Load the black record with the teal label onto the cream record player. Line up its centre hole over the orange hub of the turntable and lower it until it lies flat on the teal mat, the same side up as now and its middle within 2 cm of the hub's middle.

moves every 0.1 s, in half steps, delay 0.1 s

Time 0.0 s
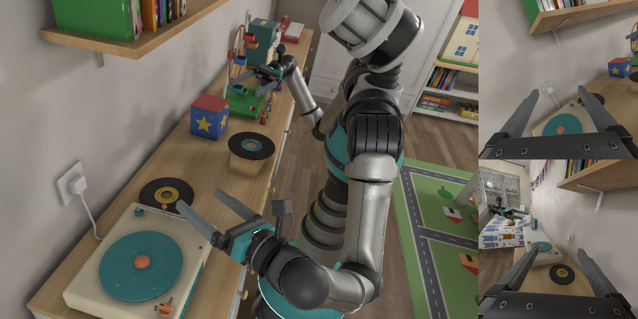C538 R516610473436506424423498564080e595655497 L491611353431507572571524566080e577649339

hold
R503500512500504500500 L496502510
R508500529500510500500 L487508527497502497500
R513500553500518500500 L480514552493506494500
R517500573500526500500 L474520572491508493500
R522500584500530500500 L472526588487508490500
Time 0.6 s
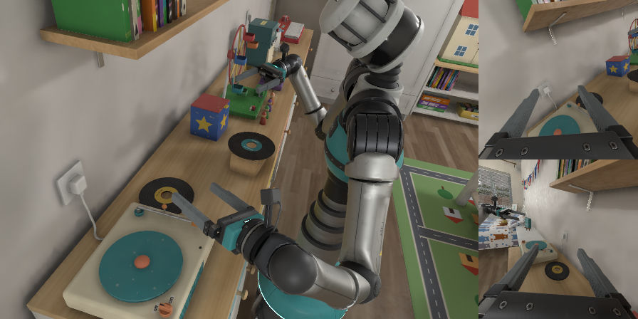C538 R517610481428506430430498572080e599655498 L488613361434512574574524563080e576649339

R523500586500532500500 L473528596486508488500
R518498575500526500500 L475528597485510489500
R514500559500520500500e510500498 L477530601484512487500e459492495
R508500536500512500500 L482532603484512487500
R504500514 L489532604484512487500
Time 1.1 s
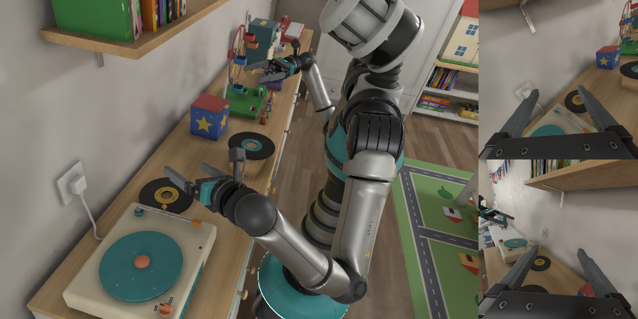C538 R522610501414506449449498586080e606655498 L481621388443529577582524552080e568647338

L497532601484512487500
L502532603483512485500
L507534601483512485500e432490524
L514534600481512486500
L519532603481512486500
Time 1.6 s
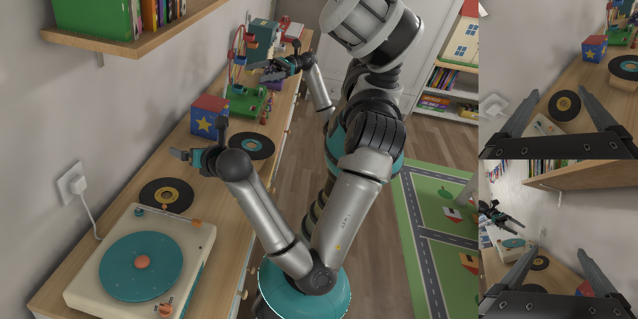C538 R522610502414507450450498587080e607655498 L481631416457548577590520538080e552643340

L524532598483512485500
L530532598483512485500
L537532595483512485500
L544532594483512485500
L547532591483512485500e474512598
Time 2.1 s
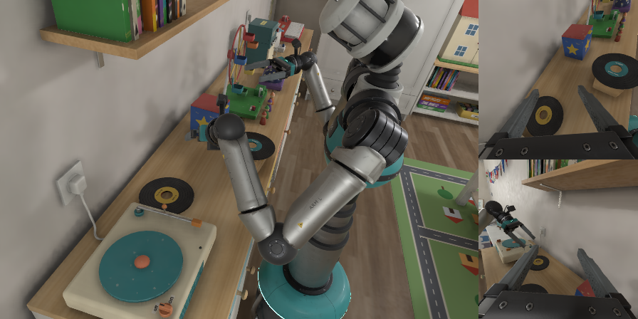C538 R522610502414507450450498587080e607655498 L488640443474566571596512525080e535643355

L552530589484512487500e487516603
L559530588484512487500e491508593
L558532582486510488500
L561536579486510488500
L563542573487510490500
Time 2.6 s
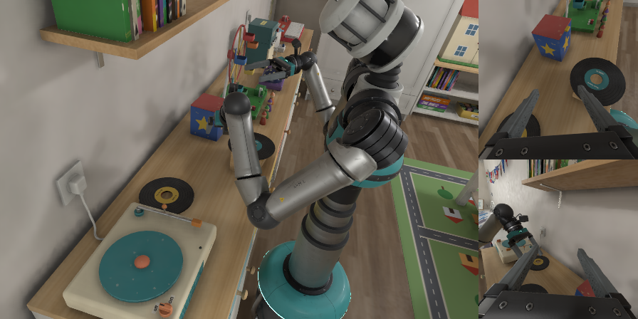C538 R522610502414507450450498587080e607655498 L503649467490578562599503513080e530645380

L561546568490508491500
L550546553493506494500e533516547
L534544536497502497500e542524534
L518532518e534520518
Le516510506
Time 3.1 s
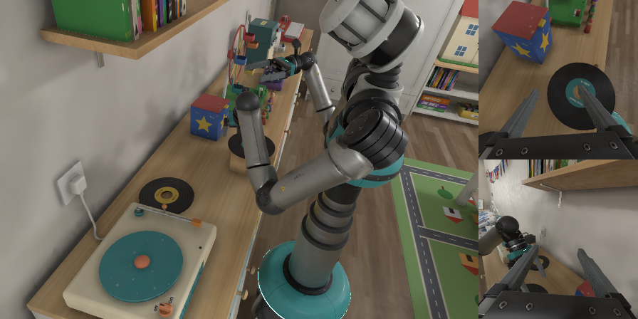C538 R523610502414507450450498586080e607655498 L516661482498583556600498507080e537648395

hold
hold
L500500500
hold
hold
L500502500
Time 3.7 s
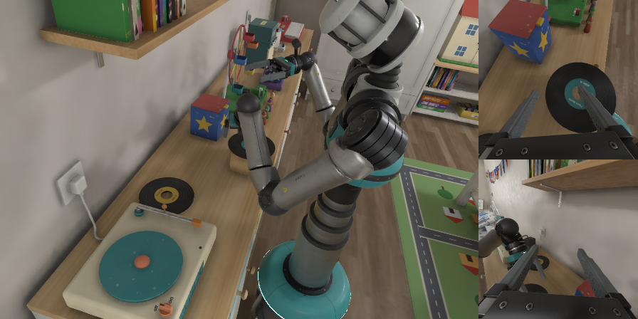C538 R522610502414507450450498586080e606655498 L517661482497582557600498508080e539649396

L498512501e514508503
L497524499e528514506
L499532498e537518506
L501532497e535516505
L502526499e522512502
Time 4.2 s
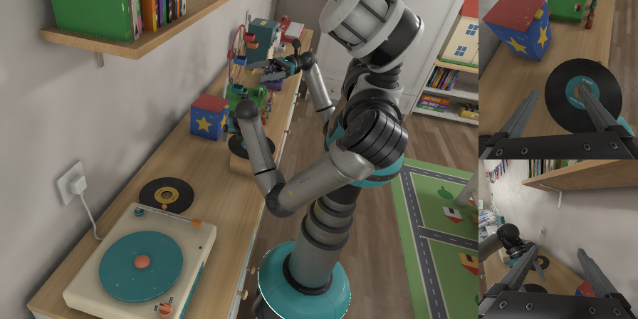C538 R522610502414507450450498586080e607655498 L516667482498582557600498507080e544652397

L500518500e510506498
Le504502498
L500504500500500500500
hold
hold
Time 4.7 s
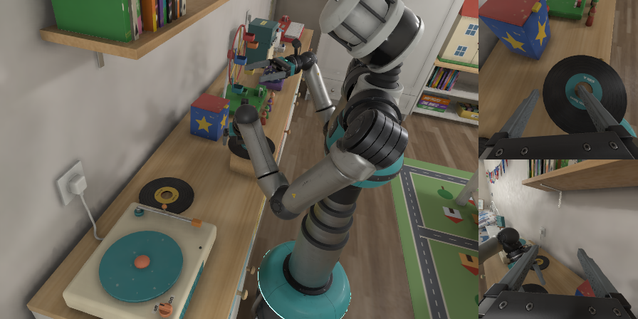C538 R523610502414507450450498586080e607655498 L517669482498582557600498507080e547653397

L500504500498500501496
hold
L496504500498500501496
hold
L496504500501500502496
hold
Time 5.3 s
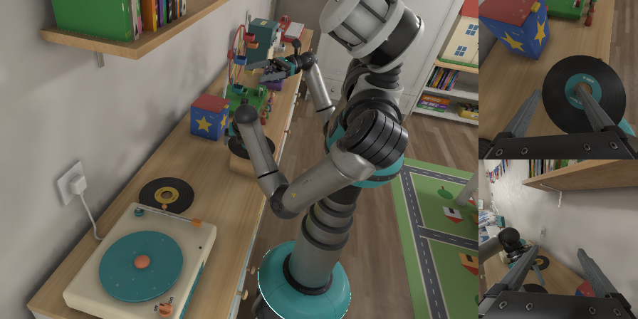C538 R523610502414506450450498586080e607655498 L517669482499582557600497506073e547653397

L497504499499498503496
hold
L497504499498500501496
hold
L497504499498500501496
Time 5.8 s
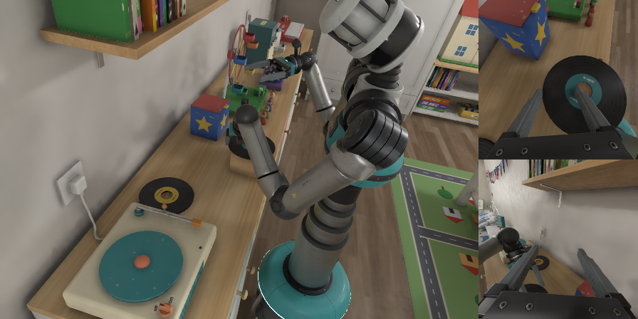C538 R523610502414506450450498586080e607655498 L517669482498582557600497506065e547653397

hold
L497504499498498501505
hold
hold
L497490497
L493472494
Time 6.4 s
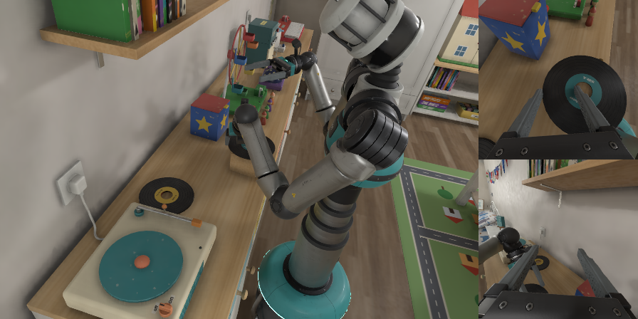C538 R523610502414506450450498586080e607655498 L517669482498582557600497507064e547653397

L488450486501498502500
L480440472500492500500
L459446448500482500500
L443460431500472500500
L438478420500466500500e489502459
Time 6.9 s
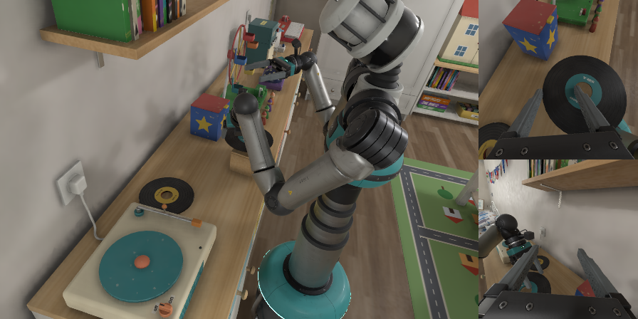C538 R522610502414506450450498586080e606655498 L511657475493582556599498514064e543651397

L439492417500464500500e496506454
L442500418500464500500
L445502419499464498500e512512471
L449502419500464500500e517512484
L452502420500464500500e522512491
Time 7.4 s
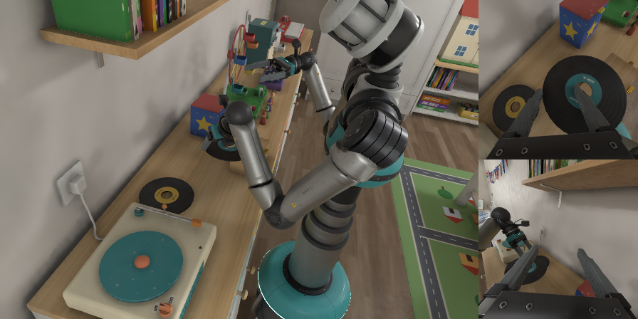C538 R522610502414506450450498586080e607655498 L495654453475582551589498546064e543653387

L453502420498462501500e519510494
L459502422498464501500e516508498
L461502423500464500500e514506498
L462500420500464500500e511504500
L463502418500464500500e510504502
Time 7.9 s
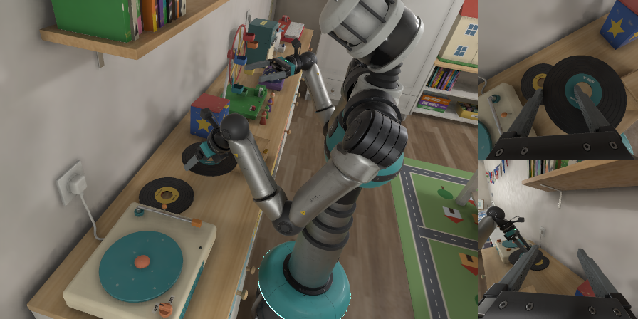C538 R522610502414506450450498586080e606655498 L483655431459582540568498573064e548655385

L464502420500464500500e506502504
L466500419497464499500e503500503
L470500417497464499500e501500508
L471500415500464500500e504500524
L473502414500464500500e502496540
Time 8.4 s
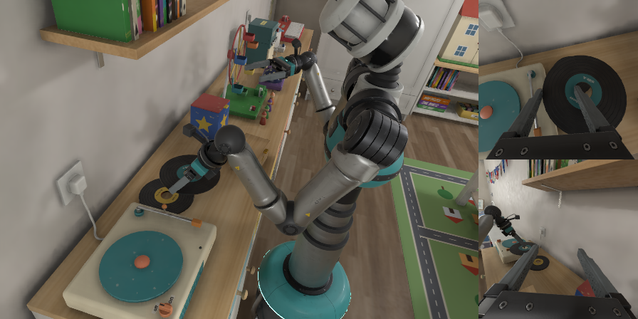C538 R522610502414506450450498586080e607655498 L474655408449582524540498592064e549656386

L475502413498464501500e495492545
L477502410498464501500e489488546
L479500407500462500500e482482544
L480500404500464500500e474478537
L482502399498464501500e470482512
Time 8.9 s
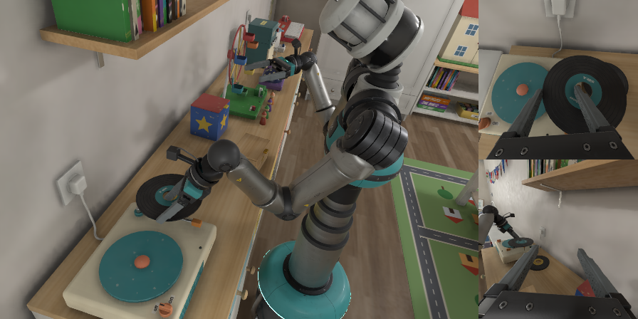C538 R522610502414507450450498586080e607655498 L468655383443582506507497600064e547653398

L485502396497464499500e468482502
L486504393498464501500e464478502
L487512395498468501500e468480496
L492530412498478501500e485496480
L495544435
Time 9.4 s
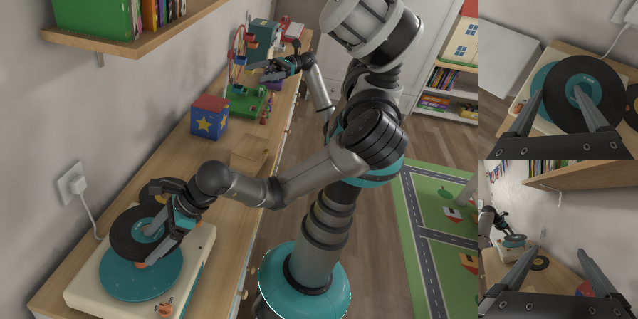C538 R522610502414506450450498586080e607655498 L464657355445582487474498597064e538648399

L498548464
L498538484500500500500
L500522496
hold
hold
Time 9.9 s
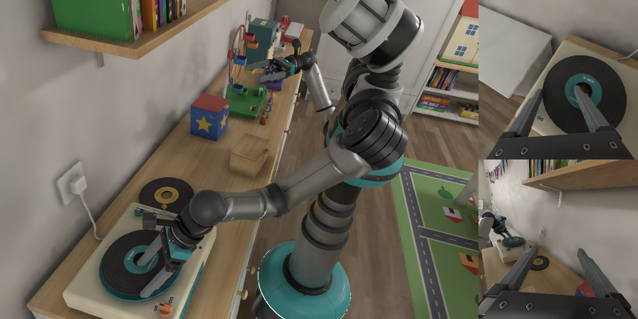C538 R522610502414507450450498586080e607655498 L463668346445582485470498596064e540650395

hold
hold
L497508508
L496516510
L497516508
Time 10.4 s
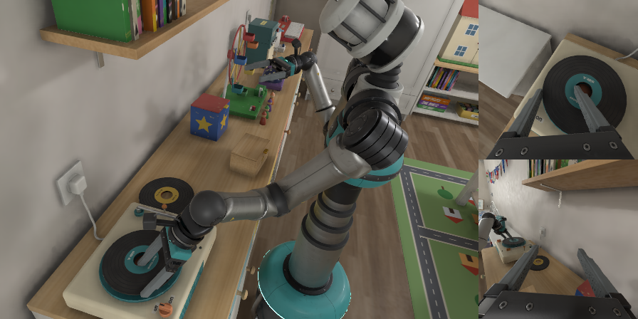C538 R522610502414507450450498586080e607655498 L463669347445582485471498596064e540650396

L500510504
hold
hold
hold
hold
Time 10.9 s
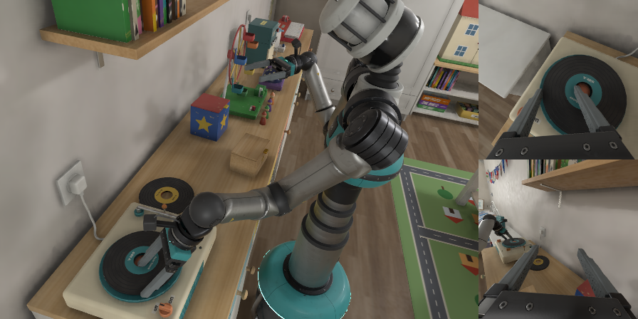C538 R522610502414507450450498586080e607655498 L463670347445582485470498596064e541650397

hold
L500502500500500500516
hold
hold
hold
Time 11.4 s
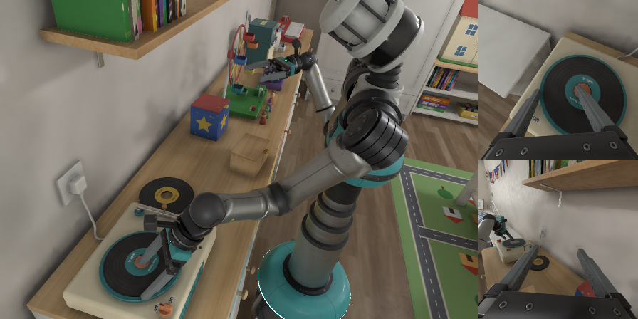C538 R523610502414506450450498586080e607655498 L463670347445582485470498595077e541650397

hold
L497502503
hold
hold
L497484503
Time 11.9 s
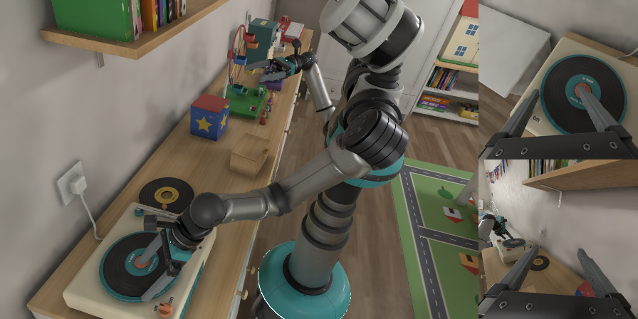C538 R523610502414506450450498586080e607655498 L463670347445582485470498595079e541650397

L500462504
L510438502
L517424504e467472514
L524416505e462466518
L532418508e460460523
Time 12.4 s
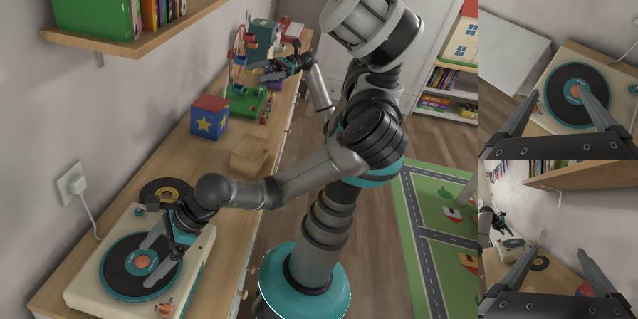C538 R522610502414506450450498586080e607655498 L465656348445582485470498596080e536647398

L537422511e461458525
L535428511e461454525
L530440509e466454523
L522456506e474460520
L512478504e487478510
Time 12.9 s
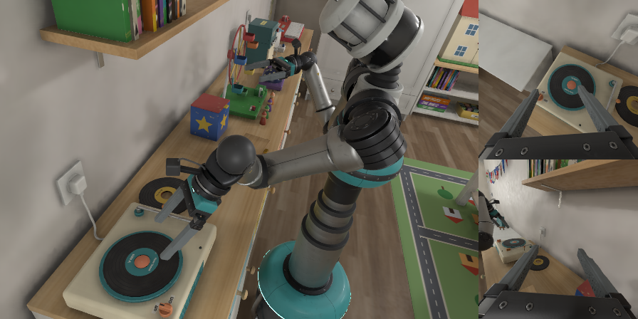C538 R522610502414506450450498586080e607655498 L474636351445582485470498596080e526635405

Le495492504
hold
hold
hold
hold
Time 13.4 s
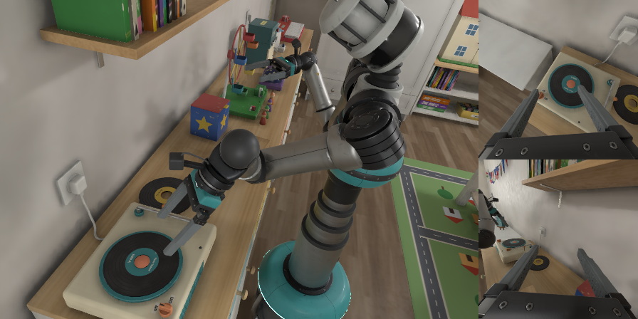C538 R522610502414506450450498586080e607655498 L475635351445582485470498595080e524632406

hold
hold
hold
hold
hold
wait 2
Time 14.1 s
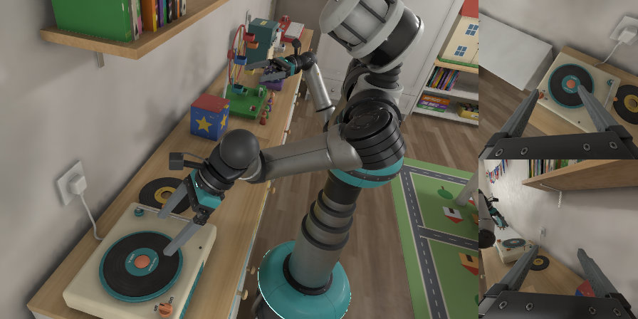C538 R522610502414507450450498586080e606655498 L475635351445582485470498595080e524632406

hold
hold
hold
hold
hold
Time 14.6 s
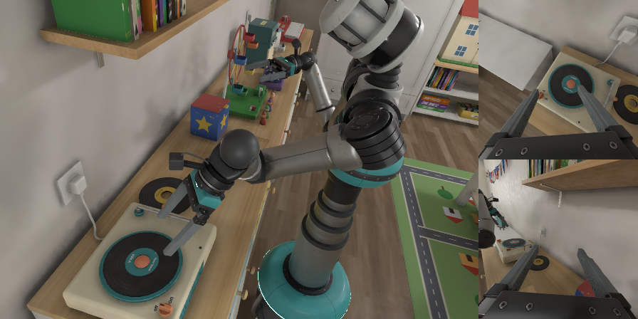C538 R522610502414507450450498586080e606655498 L475635351445582485470498595080e524632406

done
